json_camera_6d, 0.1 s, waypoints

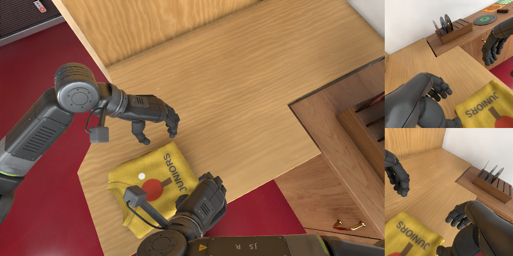R 2 142 534, -18 13 98, 78 -58 22, 48, tips 15 16 125, 21 78 125, 4 78 125, -12 79 122, -28 81 109. L -82 21 578, 10 59 80, -94 33 -12, 48, tips 15 -16 124, 21 -78 126, 4 -78 126, -13 -79 121, -27 -81 109. Base. Camera 1532, -3 -34 -94
{"right": {"position": [0.002, 0.142, 0.534], "rotation": [-0.594, -0.804, -0.002, 0.784, -0.580, 0.220], "gripper": 0.048, "thumb": [0.015, 0.016, 0.125], "index": [0.021, 0.078, 0.125], "middle": [0.004, 0.078, 0.125], "ring": [-0.012, 0.079, 0.122], "little": [-0.028, 0.081, 0.109]}, "left": {"position": [-0.082, 0.021, 0.578], "rotation": [0.332, 0.736, -0.589, -0.938, 0.326, -0.121], "gripper": 0.048, "thumb": [0.015, -0.016, 0.124], "index": [0.021, -0.078, 0.126], "middle": [0.004, -0.078, 0.126], "ring": [-0.013, -0.079, 0.121], "little": [-0.027, -0.081, 0.109]}, "base": [0.000, 0.000, 0.000]}

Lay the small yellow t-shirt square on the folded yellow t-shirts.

{"right": {"position": [0.011, 0.145, 0.523], "rotation": [-0.593, -0.806, -0.001, 0.784, -0.577, 0.230], "gripper": 0.087, "thumb": [0.015, -0.007, 0.124], "index": [0.021, 0.100, 0.125], "middle": [0.004, 0.101, 0.125], "ring": [-0.012, 0.098, 0.122], "little": [-0.027, 0.100, 0.105]}, "left": {"position": [-0.113, 0.024, 0.554], "rotation": [0.335, 0.737, -0.587, -0.937, 0.324, -0.129], "gripper": 0.087, "thumb": [0.015, 0.006, 0.124], "index": [0.021, -0.101, 0.126], "middle": [0.004, -0.101, 0.126], "ring": [-0.013, -0.098, 0.122], "little": [-0.027, -0.100, 0.104]}, "base": [0.000, 0.001, -0.001]}
